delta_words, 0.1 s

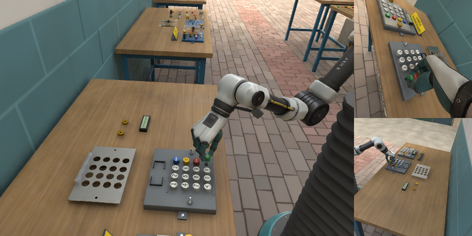R 106 545 576, 0 100 0, -75 0 -66, 8, tips 15 30 124, 15 62 125, 7 44 66, -10 42 59, -21 41 53. Base. Camera 608, 1 58 82, 100 -2 0

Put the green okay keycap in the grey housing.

R down 2 near 1 tipaway 0 close 8t500505499i500496499m500500500r500500500l500500499 B500500500
